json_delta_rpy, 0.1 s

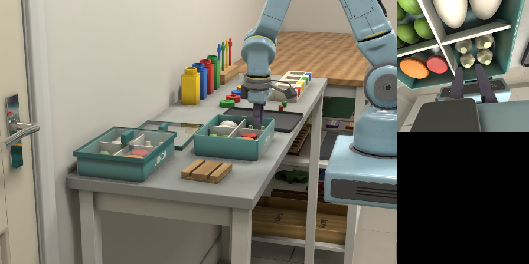R 380 34 67, 0 0 -100, -4 -100 0, 21. Base. Camera 54 1686 516, 27 -92 -28, -96 -28 0

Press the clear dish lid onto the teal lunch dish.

{"arm": {"position": {"x": 18.0, "y": -0.6, "z": 1.0}, "rotation": {"roll": 0.0, "pitch": -0.1, "yaw": -5.0}}}
